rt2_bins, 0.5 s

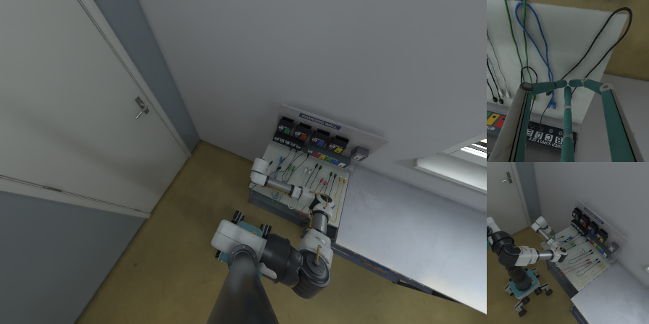R 483 42 842, 30 -15 -94, 40 92 -2, 4, tips 0 -8 199, 7 5 200, -7 4 199. Base. Camera 38 21 1932, 38 18 -91, 41 -91 0

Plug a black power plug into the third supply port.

0 186 102 112 122 106 106 249 128 128 128 128 128 128 128 128 128 128 128 128
